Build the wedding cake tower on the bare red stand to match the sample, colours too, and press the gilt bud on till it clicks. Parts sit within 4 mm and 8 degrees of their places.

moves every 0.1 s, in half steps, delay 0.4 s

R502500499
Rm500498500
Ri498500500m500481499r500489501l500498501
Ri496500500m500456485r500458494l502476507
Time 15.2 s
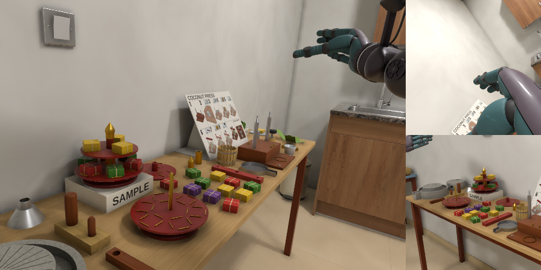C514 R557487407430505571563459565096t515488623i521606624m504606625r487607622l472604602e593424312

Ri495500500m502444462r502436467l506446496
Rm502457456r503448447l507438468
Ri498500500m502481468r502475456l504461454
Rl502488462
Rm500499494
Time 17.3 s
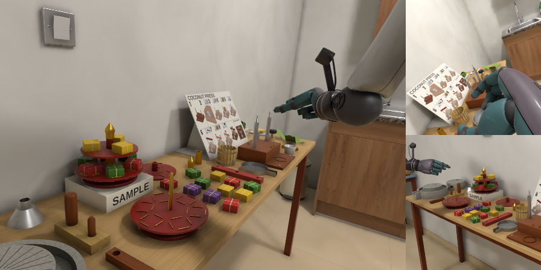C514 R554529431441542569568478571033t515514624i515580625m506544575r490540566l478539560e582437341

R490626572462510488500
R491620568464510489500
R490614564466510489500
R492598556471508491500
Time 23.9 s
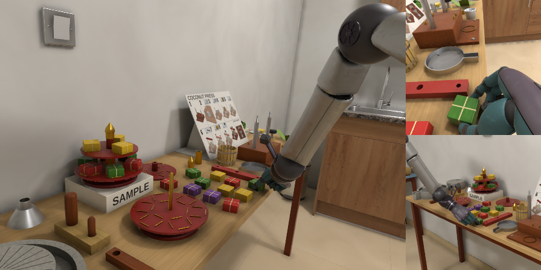C514 R555596464454573551574499567024t515519624i515572626m506544572r490540564l479539558e570484374

R428448442500488500500
R407454427500488500500m500500497r500501497l500500498
R393460417500490500500
R386466411500490500500m500500497r500501498l500501498
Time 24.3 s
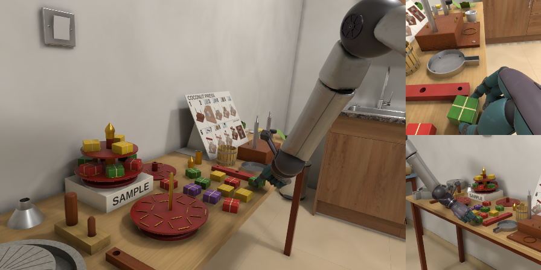C514 R553591462454573550573499568023t515519624i515571625m506544569r490540561l479539555e569478371

R385470409500490500500
R385472409500490500500m500501498r500501498
R383472408500490500500
R383474408500490500500m500501499l500501499
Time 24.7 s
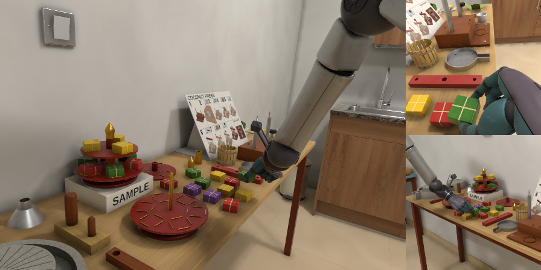C514 R541584453451573547569499572023t515519624i515571625m506544566r490541558l479539553e564472366

R383476408500490500500r499501499
R387480409500490500500
R397486418500490500500
R411494428500488500500
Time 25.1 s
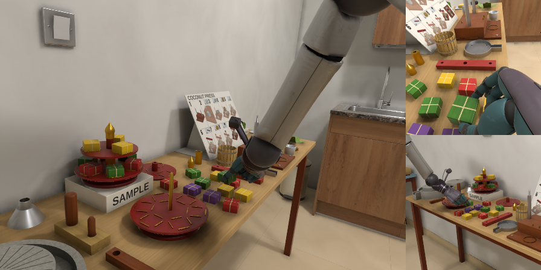C514 R521579438449573544565499576024t515519624i514571625m506545563r490542557l479540552e553466356

R437512449500488500500
R462526470500490502500
R485526486
R497516495500496502500
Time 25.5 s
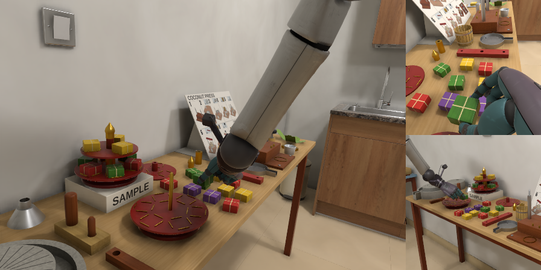C514 R504577424447574542561499579024t515519624i514571625m506545563r490542556l478541551e546464348

hold
R502502499
hold
hold
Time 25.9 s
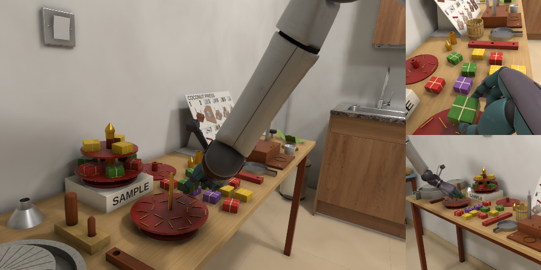C514 R497580419444573539557500582024t515519624i514571625m506545563r490542556l478541551e544467348

R502506500
R501512502
R501520502
R500524502
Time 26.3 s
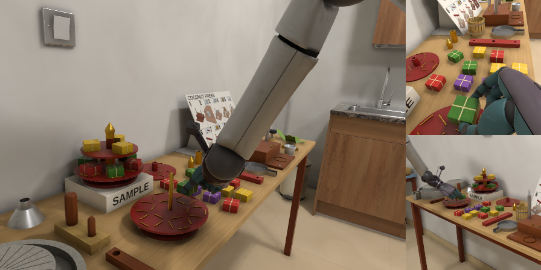C514 R497581419444573538556500583024t515519624i514571625m506545563r490542556l478541551e544467348

R500524502
R500522500
R502518500
R502514499
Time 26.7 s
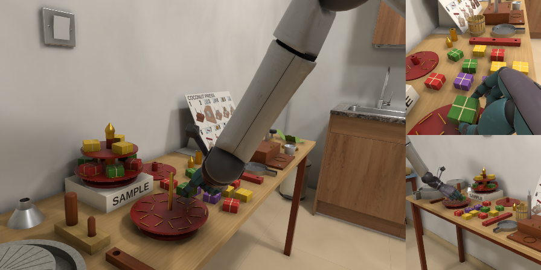C514 R497583419444573538556500583024t515519624i514571625m506545563r490542556l478541551e543469349

hold
R502504499
hold
hold
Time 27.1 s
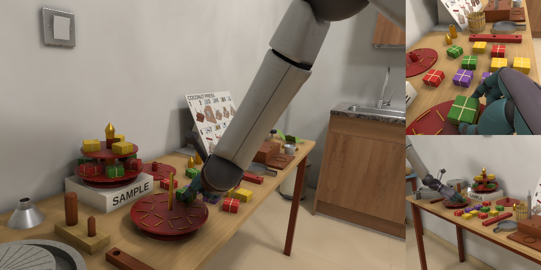C514 R497587419444573538556500583024t515519624i514571625m506545563r490542556l478541551e542472350

hold
hold
hold
R502498500t500506499i501494499
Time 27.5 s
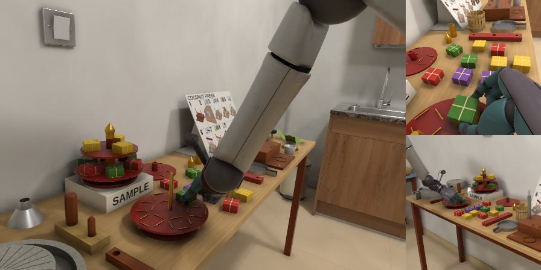C514 R497587419444573538556500583024t515519624i515571625m506545563r490542556l478541551e542473350

R502496500t500501500i500500501
Rt500498500i500502500
R502492500t500496500i500504500
R502480499t500490500i500511499m500499503r500499502l500499501
R504464499t500489500i500512500m500499507r501497503l501498505
R515448500500498500500t500494500i500508500m500498507r500499506l500499504
R530442505500494498500m500499507r500499504l501499503
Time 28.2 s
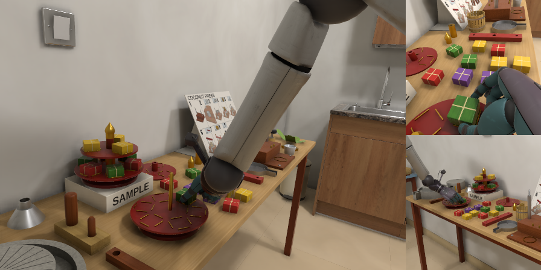C514 R497587419444573538556500583027t514517625i514574626m506545563r490542556l478541551e542473350

R562460516500484498500m500500505r500500503l500500502
R593488524499476496500r500500502
R617520528497470495500r500500502l500500502
R623538527497468495500r500500502
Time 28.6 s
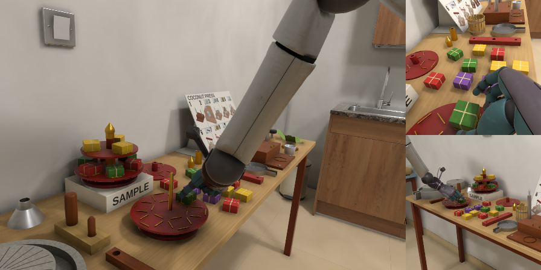C514 R498581420444573538555500583041t514508625i514585626m506543570r490540561l478539555e544467349

R616544523497470497500m500500501r500500502l501500502
R602544520497472497500r500500502
R584536517497476497500r500500502l501500502
R567528513499482498500
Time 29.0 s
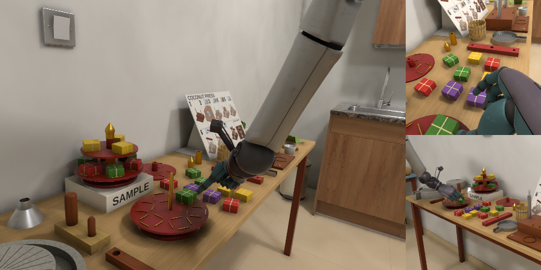C514 R513581423441575530544499590041t515509625i514585626m506543574r490540563l478539557e556464356

R544516507498488500500l500500501
hold
hold
hold
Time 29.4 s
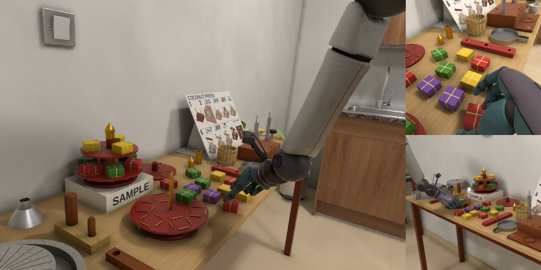C514 R526587426439576521532500595041t515509625i514585626m506543574r490540565l479539559e568466365

hold
hold
R498508501
R495516503
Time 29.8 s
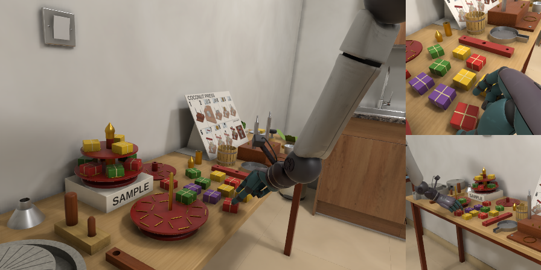C514 R530588427438577518529500596041t515509625i514585626m506543574r490540566l479539560e575468368

R489528503
R487534503
R487534503
R491528502502500500500
R494518500
R498510500
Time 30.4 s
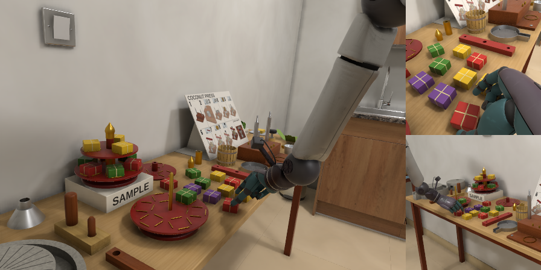C514 R529590427438577518529500596041t515509625i514585626m506543574r490540566l479539560e574470369

hold
hold
hold
Rt500504500i500496500
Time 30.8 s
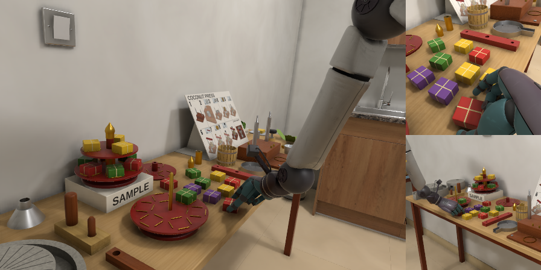C514 R527595428438576519529500596041t515509625i514585626m506543574r490540566l479539560e572475371

hold
hold
Rt500503500i500495500
Rt500503500i500495500
Rt500503500i500495500
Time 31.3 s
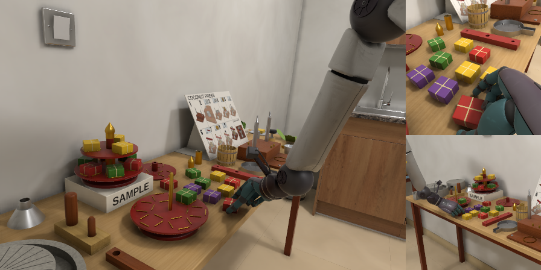C514 R527596428438576519529500596038t515510625i514583626m506543574r490540566l479539560e572475371

Rt500504500i500494500
Rt500504500i500494500
Rt500504500i500493500
Rt500504500i500493500
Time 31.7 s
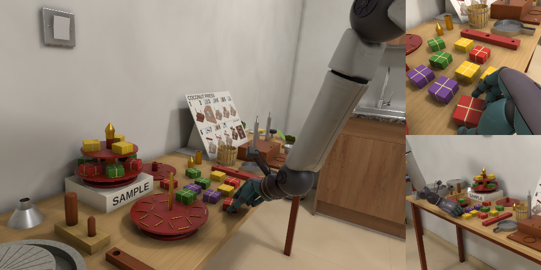C514 R527596428438576519529500596031t515514625i515577626m506543574r490540566l479539560e572475371

Rt501502499i501496499
Rt501507499i501493498m500500498r500500499l500500499
Rt501512498i502490497m500500497r500500497l501500497
Rt501513498i501489498m500500497
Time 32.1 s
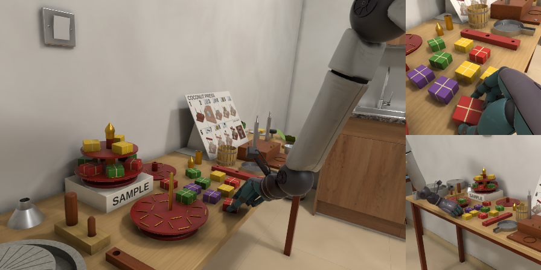C514 R527596428438576519529500596026t515517625i515572626m506543574r490540566l479539560e572475371

R500494498t501513498i501489498m500500497r500500497
R500480498m500500497r500500497l501500497
R500462494m500500497
R497450472500504500500m500500497r500500497
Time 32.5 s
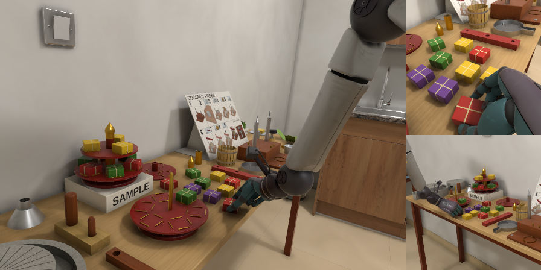C514 R527596428438576519529500596024t515518624i515570625m506543572r490540564l479539558e572475371

R492446444500508500500m500500497r500500497l500500498
R485452412500512500500
R482458386500512500500m500500497r500501498l500501498
R477466370500512500500
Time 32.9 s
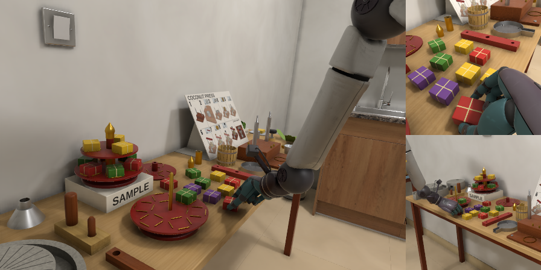C514 R527593427438576519529500596023t515519624i515570625m506543569r490540561l479539555e572471369

R473472363500512500500
R458474365500514500500m500501498r499501499l500501499
R439474375500514500500e432476435
R413472397500516500500e429482430
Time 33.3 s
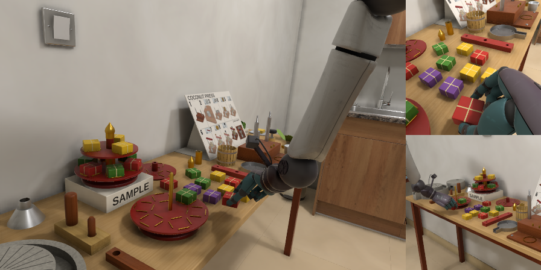C514 R525586414439576522534500594023t515519624i515570625m506543565r491540558l479540553e565463361

R391474425500516498500r500501499l500501499e430490433
R374474460500516500500
R365476488500514500500
R364480509498512500500m500501500r500502499
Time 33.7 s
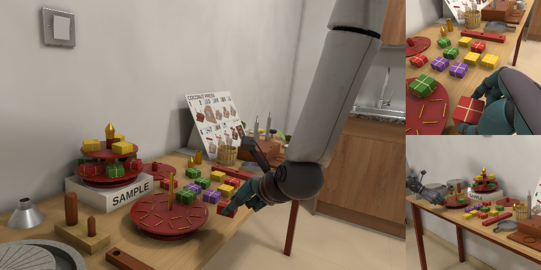C514 R519582397441576526540500592024t515519624i515570625m506544563r490541557l479541552e558459354

R365482519498510500500
R377490522500510500500
R392500520500512502500
R426516514500512502500
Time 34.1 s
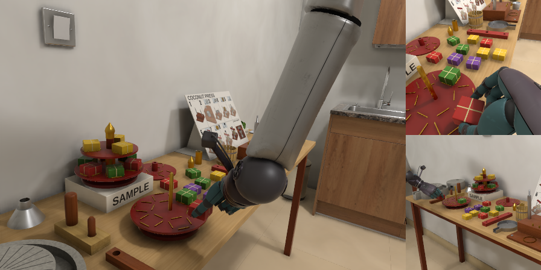C514 R499578389444576532548499588024t515519624i515570625m506545563r490542556l478542551e546459343

R457528508500510502500
R483526504500506500500
hold
hold
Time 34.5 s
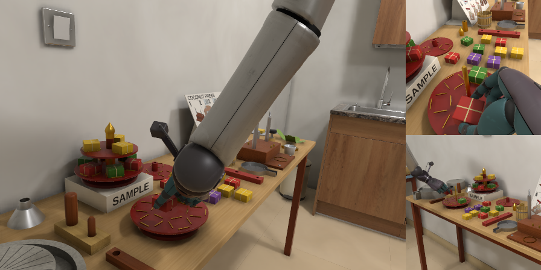C514 R479577392446577535553499585024t515519624i515570625m506545563r490543556l478542551e539466341

hold
hold
hold
hold
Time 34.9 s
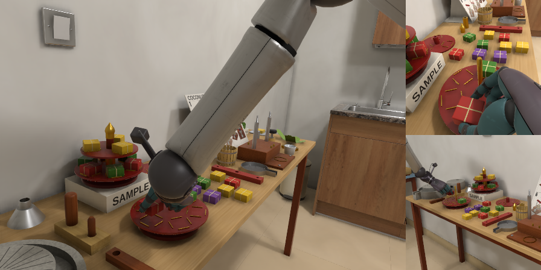C514 R476581393447577536556500583024t515519624i515570625m506545563r490543556l478542551e536469342

hold
R504498501
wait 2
R504506501
R506514501
R506522501
R503524503
R504524501
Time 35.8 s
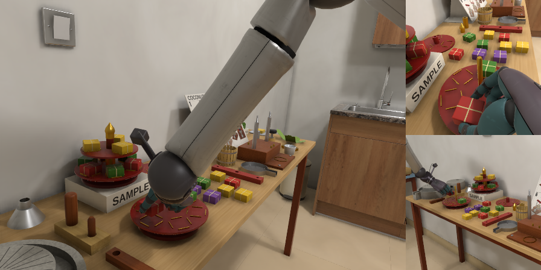C514 R476581393447577536556499583024t515519624i515570625m506545563r490543556l478542551e536470342

R504522501
R502518500
R502514500
hold
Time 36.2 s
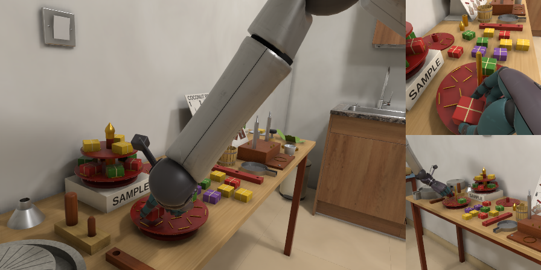C514 R476584393447577536556499583024t515519624i515570625m506545563r490543556l478542551e535472342

Rt500511498
hold
hold
Rt500506499i501494499
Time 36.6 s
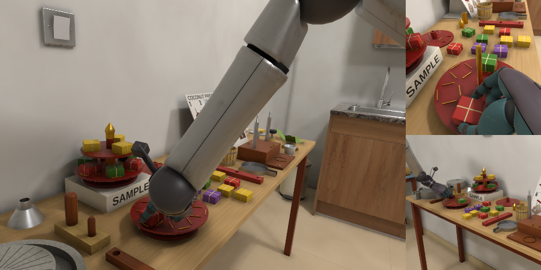C514 R476587393447577536556499583024t515519624i515570625m506545563r490543556l478542551e534475343

Rt501500500i500499500
R502496500t500498500i500502500
R502492500t500496500i500504500
R504482501t500493500i500510500m500499503r500499502l500499501
R504468501i500509500m500499506r500496504l501497503
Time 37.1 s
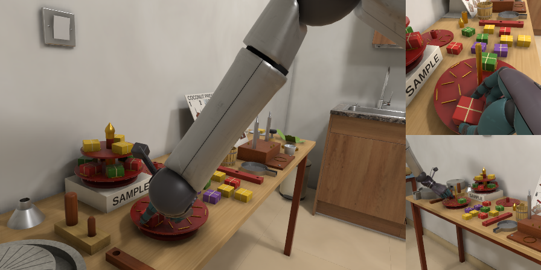C514 R476588393447577536556499583024t515519624i515570625m506545563r490543556l478542551e534475343

R504450501t500498500i500506500r500499505l501498505
R502432500t500501500i500501500m500500506r500499503l500499504
R502412500m500500505r500501505l500500502
R502396499m500499505l500501503
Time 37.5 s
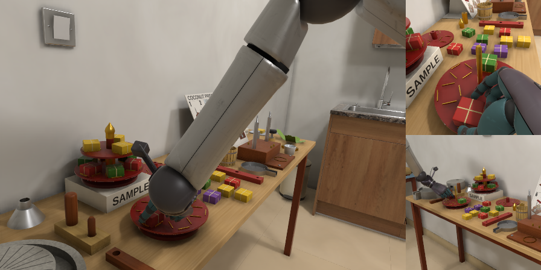C514 R476586394447577536556499583035t515512624i515579626m506544566r490542557l478541552e535473343

R502386499
R502384499r500500502l500500503
R504392501
R504404501r500499501
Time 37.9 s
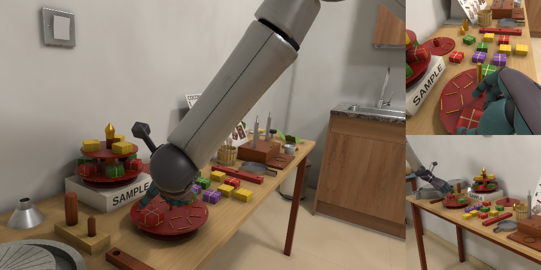C514 R476576394447577537556499583035t515513624i515580626m506544572r490541562l478539556e538467342

R502434500r500499501
R502462500l501500501
hold
hold
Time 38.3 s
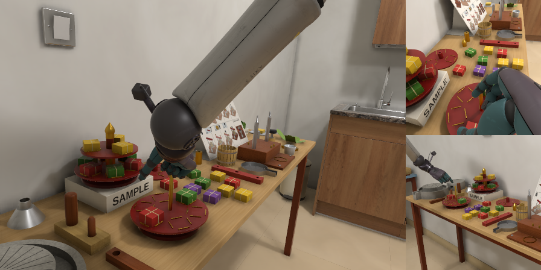C514 R476559394447577536556499583034t515513624i515580626m506543574r490541565l478539559e545456338

hold
hold
hold
B503496501
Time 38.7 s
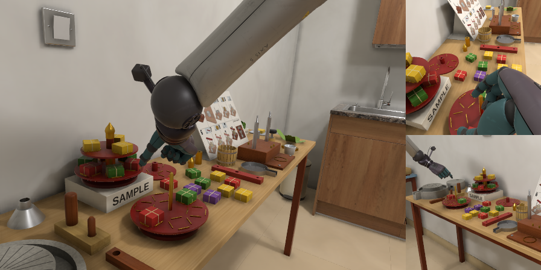C514 R476553394447577536556499583034t515513624i515580626m506543574r490540566l479539560e549451337

B507488504
B512478507
B518469510
B523462513
B527456515
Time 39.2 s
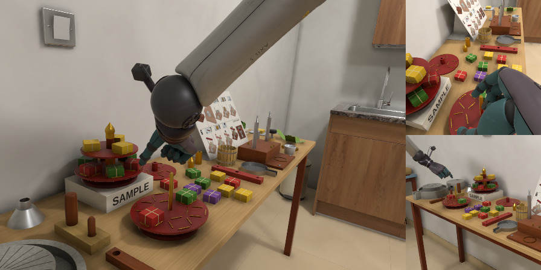C514 R476552394447577537556499583034t515513624i515580626m506543574r490540566l479539560e549451337

B530450517
B532445518
B534442519
B536440520
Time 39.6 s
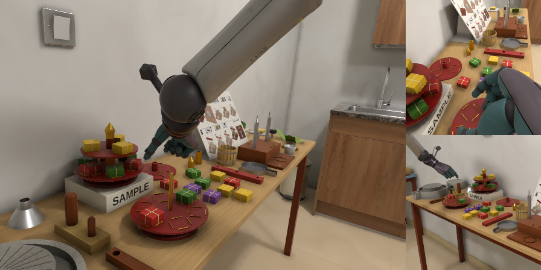C514 R476553406446577535553499585034t515513624i515580626m506543574r490540566l479539560e551451349

R502498499 B537440520
B536440520
B534442519
B532445519
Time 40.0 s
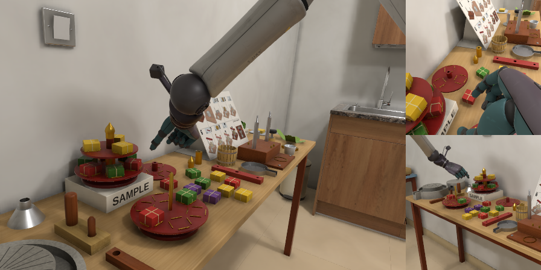C514 R476553425444577532549499587034t515513624i515580626m506543574r490540566l479539560e553451371

B530450517
B527456515
B523463513
B518470510
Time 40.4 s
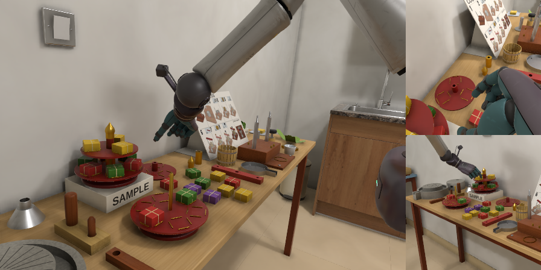C514 R475553447442577528543499590034t515513624i515580626m506543574r490540566l479539560e555451402

B512478507
B507487504
hold
hold
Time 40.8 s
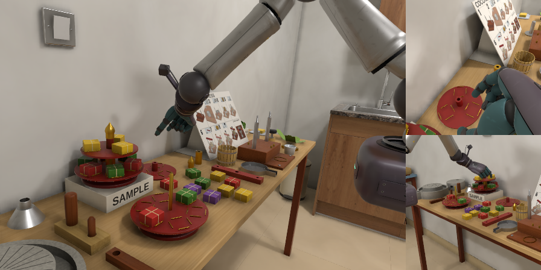C514 R473553461441577526539500592034t515513624i515580626m506543574r490540566l479539560e555451418

hold
hold
hold
hold
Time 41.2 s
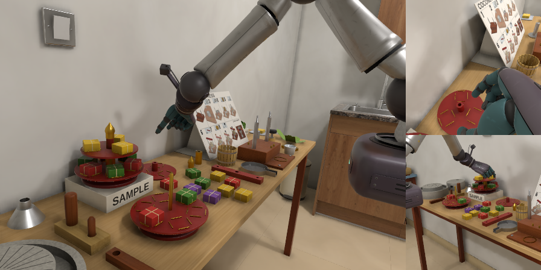C514 R473553463441577525539499592034t515513624i515580626m506543574r490540566l479539560e555451422

hold
hold
R522510502497502495500t500502500i500498500
R542522505494504490500t501506500i501493499m500500499r500500499l500500499
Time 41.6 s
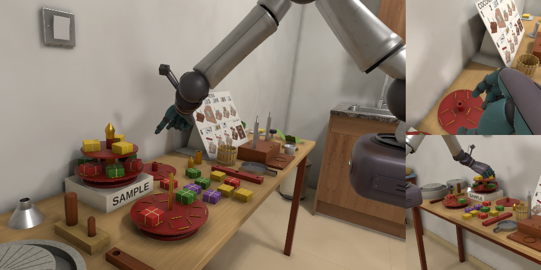C514 R473553463441577525539499592034t515513624i515580626m506543574r490540566l479539560e555451422

R566538507492506483500t500503500i500497500m499500500r499500500
R584548509488506481500t500501500i500501500l500499500
R599558509487508476500i500503500m500500501r500500501l500500501
R607562511486508474500
R613566510485510471500
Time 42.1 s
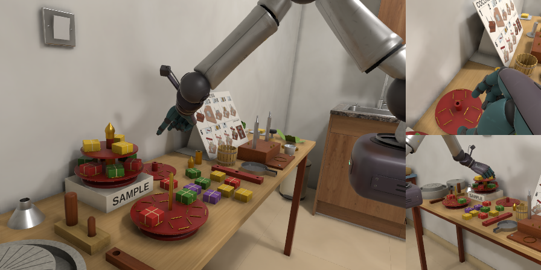C514 R476555463443579525540500592029t515516624i515576625m506543574r490540566l479539559e556451422

R615568511485510471500
R615568511485510471500
R615568511485510471500
R613568510485510471500
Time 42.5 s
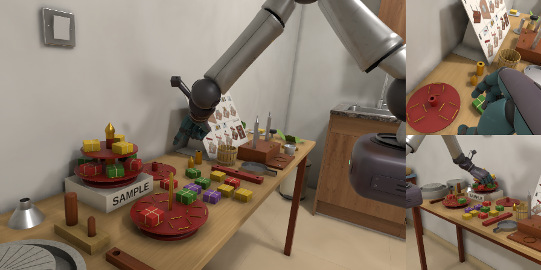C514 R489563464453585522543500590030t515516624i515578625m506543574r490540566l479539560e557451425

R611566512485510471500
R601560509486508474500
R589554508487508478500
R573544506490506483500
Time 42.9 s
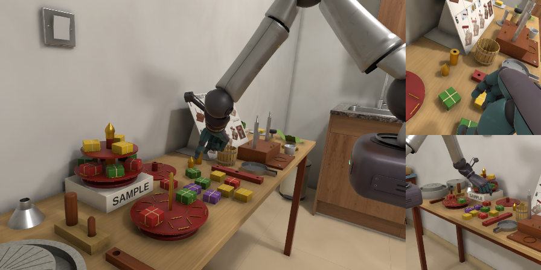C514 R508575466469594516548501588030t515516624i515578625m506543574r490540566l479539560e559453430

R559534505491506485500
R538520504
R522510502
hold
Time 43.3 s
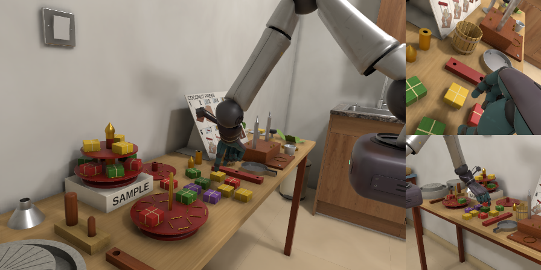C514 R524584467483598510552500585030t515516624i515578625m506543574r490540566l479539560e560456435

hold
hold
hold
hold
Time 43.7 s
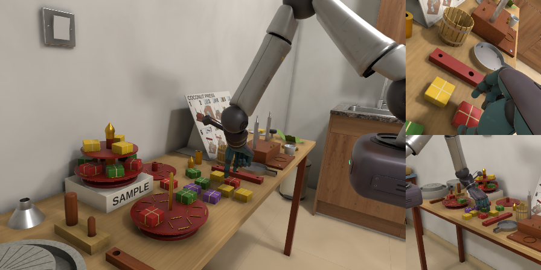C514 R530588468488599507554500584030t515516624i515578625m506543574r490540566l479539560e560457437

hold
R500500498
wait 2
R500506498
R500516500
R500526500
R500534502
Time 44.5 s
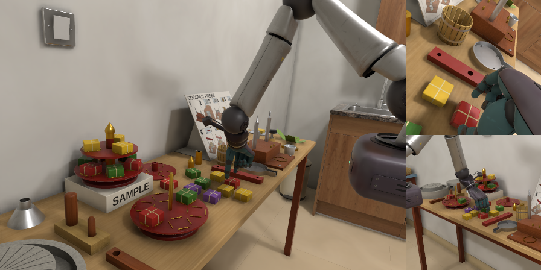C514 R530588468488599507554500584030t515516624i515578625m506543574r490540566l479539560e560457437

R500532502
R500528500
R500518500
hold
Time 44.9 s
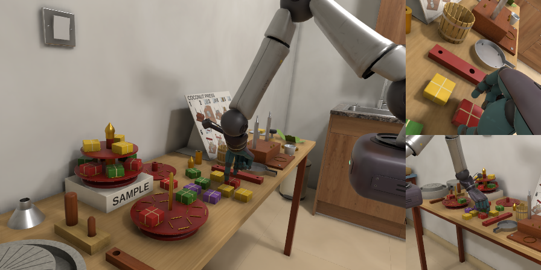C514 R530592468488599507554500584030t515516624i515578625m506543574r490540566l479539560e558460438

hold
hold
hold
Rt500505500i500495500
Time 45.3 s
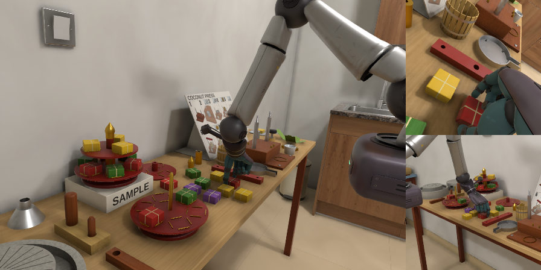C514 R530595468488599507554500584030t515516624i515578625m506543574r490540566l479539560e556463438

hold
Rt500505500
Rt500504500i500496500
Rt500502500i500497500r500500499l500500499
Rt500506499i501493499m500500498r500500498l500500498
Rt500511498i501489498m500500497r500500497l501500497
